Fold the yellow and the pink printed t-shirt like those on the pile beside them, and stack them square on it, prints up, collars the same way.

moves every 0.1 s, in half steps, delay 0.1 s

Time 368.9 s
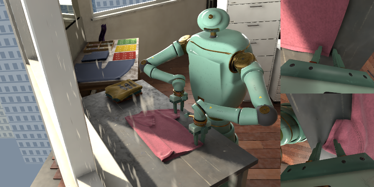C528 R550723586499600500412499452041e501659638 L566722505499600500588500548034e626657466

R502504501
L502506501
R502504501501500498494 L502506501501500496495
hold
L503506502501500498500
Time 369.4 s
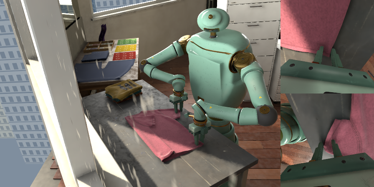C528 R550723586499600500412499452028e501659638 L565722505499600499588501548025e626657466

hold
hold
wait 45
R502504501501500498493 L503506502501500498491
hold
L503506502501500498490
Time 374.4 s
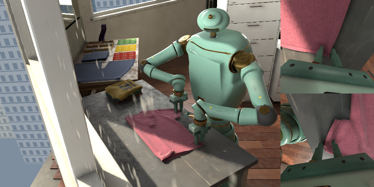C528 R550723586499600500412499452022e501659638 L565722505499600499588501548020e626657466

L504506501501500498503
hold
hold
R502504501501500498494 L500506500500500497492
hold
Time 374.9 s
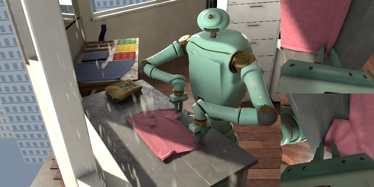C528 R550723586499600500412499452022e501659638 L566722505499600500588501548020e627657466

hold
L503506500501500498500
R503504502501500498494 L503506500501500498497
hold
hold
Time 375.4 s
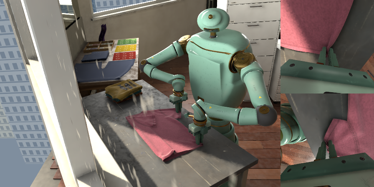C528 R550723586499600500412499453011e501659638 L565722505499600500588501548010e626657466

hold
R502504501501500498496 L503506502501500498496
hold
R500504503501500498503 L504506501501500498503
hold
R502504501500500500495 L502506501501500498495
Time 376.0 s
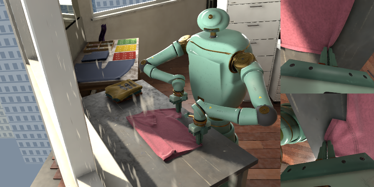C528 R550723586500600500412500453006e501659639 L565722505499600500588501548005e626657466

hold
hold
L503506500498500499500
hold
hold
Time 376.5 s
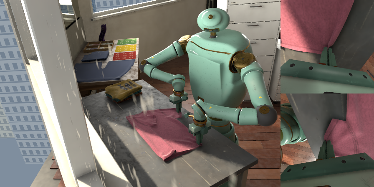C528 R550723586499600499412499453003e501659639 L565722505500600500588500548002e626657466

hold
hold
R497478500 L501492498
R492454497 L500480497
R486444492 L495474497
R481444489 L493474495
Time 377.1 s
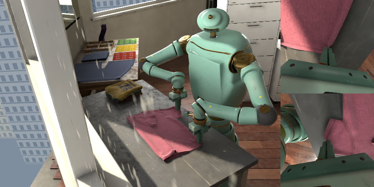C528 R548717585500600500412499453003e499655638 L565720504500600500588500548002e626656466

R472448485 L491478496
R464450482 L487480494
R458454480 L486482492
R453458476 L484482491
R446462472501500498500e495476507 L483484490501500498500
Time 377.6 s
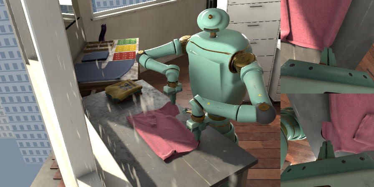C528 R539704581500600500412500453003e496643638 L562714503500600500588500548002e624654465

R443468469502498497500e498484503 L481484489
R439474469502498494500e499486502 L478488489503500495500
R437480468504500491500e500490497 L478492489505500489500
R436486466505502489500e500496490 L476494488506500487500
R434492465505500489500e501500481 L476496488505500489500
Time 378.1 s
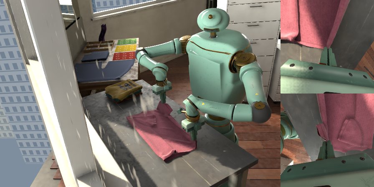C528 R523696572506600503412507452003e495638639 L556711500506600503588493547002e619652465

R434498465505500489500 L478498487505500489500
R437506468505500489500 L479500488505500489500
R440514467504500491500 L479504488505500489500
R442518468504500491500 L481506489505500489500
R445524471506500492500 L483508490506500492500
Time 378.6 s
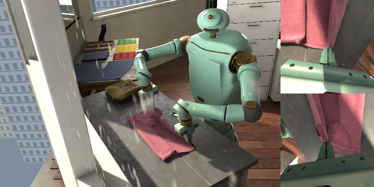C528 R505698563517598509414519453003e496639632 L550711496517598509586481547002e610652467

R450532474505500493500 L484510491506500492500
R457538477503500495500 L486514492504500491500
R461542479503500495500 L486516495503500492500
R468546482502500497500 L489516495
R476550485501500498500 L492518494502500497500
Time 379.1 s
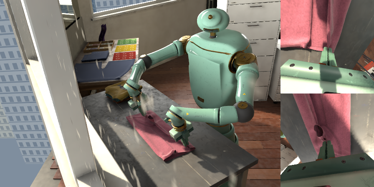C528 R493707557525596513416528454003e500644619 L546715494524596513585472546002e603653470

R484552491501500498500 L495520497
R491552496 L498520499501500498500
R496532499 L500510500
R500512500
hold
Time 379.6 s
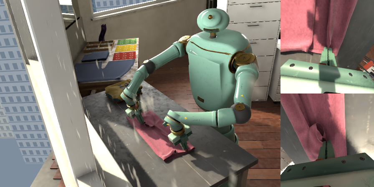C528 R489718555526596514416530454003e505651612 L545719493526596514584471545002e601656471

L500500500
hold
hold
R494500498 L494500498
R489500495500500500519 L487500494500500500518
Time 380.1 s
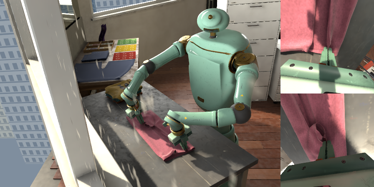C528 R489718555526596514416529454003e505651612 L545719493526596514584471545002e601656471

R489498492498500503500 L486498492498500503500
R490494493495500507535 L489496495495500507532
R492492497497500508500 L492494497495500507500
R492494497497500508522 L492492497497500508520
R492494494494500508500 L492494494496500509500
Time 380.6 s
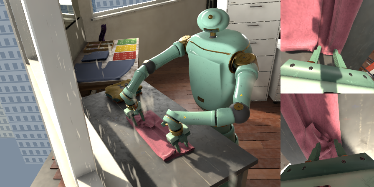C528 R486718553522597512415525454059e505650611 L541718492522597512585475546054e600656472

R491490496493500510500 L493490495494500508500
R492470497492496514500 L491468499491494513500
R494448498489490519495 L488446499488490521495
R494438498487486522500 L488434499487488522500
R494440498488484521497 L490436503488484521500
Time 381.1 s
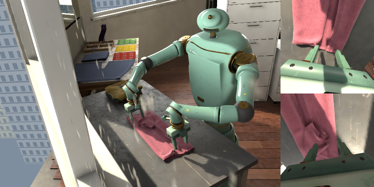C528 R484710552508600504415509448061e502647617 L538710490508600504585491552055e603653469

R496458495492478511500 L491456520491476513500
R500478493498470503500 L491478540497470505500
R503486492500464500500 L491486550500466500500
R502486494500464500497 L490486552501466498497
R503486495500466500500 L491484550500464500500
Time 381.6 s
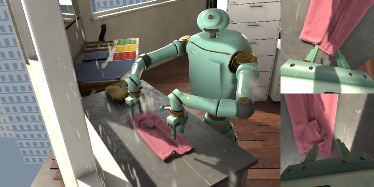C528 R483701550500600500431500428056e499643621 L536701499500600500569500572055e602647468

R502488494499466502500 L493484551500464500500
R503486492499464502500 L492486553500466500500
R503486492500464500497 L490486552500466500500
R502486494500466500500 L491486550500464500500
R502488494500466500500 L491486550500464500497
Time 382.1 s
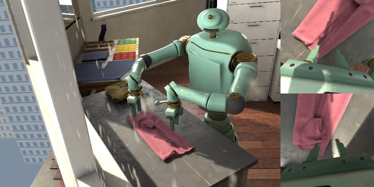C528 R484698548500600500459500409053e500643619 L533697513500600499542500591052e593643471

R502488494500464500500 L491484550500466500500
R503486492500464500497 L491484550502466501500e468488521
R503486492499466502500 L491486550502464501500e468490521
R503486492499466502500 L491486550500464500500
R502488494500464500500 L490486552500466500500
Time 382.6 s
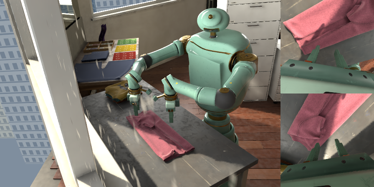C528 R484694546500600500490500400050e501642617 L531694526500600500509500600049e584639476

R502486494500464500497 L490484552500466500497
R503486495500466500500 L492484553500464500500
R503486492499466502500 L491484550499464502500
R503486492499464502500 L491486550502466501500
R503486492500464500497 L491486550502466501500
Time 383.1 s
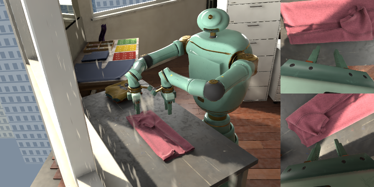C528 R484691544500600500524500403047e501642615 L528690540500600499476501597046e575632484

R502486494500466500500 L490484552500464500500
R502488494500468500500 L492486549500468500497
R501492498500480500500 L495492531500480500500e485494521
L500496510500494500497
hold
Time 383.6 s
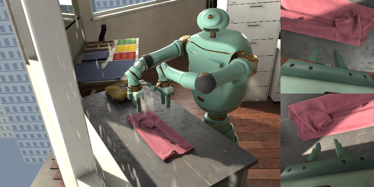C528 R485688543500600500548500412044e502641613 L526687551501600500452501588043e568627492

hold
L500500500
hold
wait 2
B500506500
B500515500
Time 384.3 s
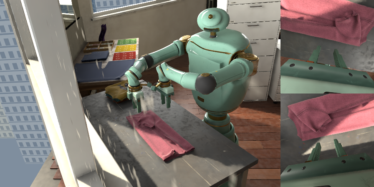C528 R485688543500600500547500412044e502641613 L526687551501600500453500588043e568627492

R503498495 B500526500
B500536500
B500544499
B500551499
B500556500
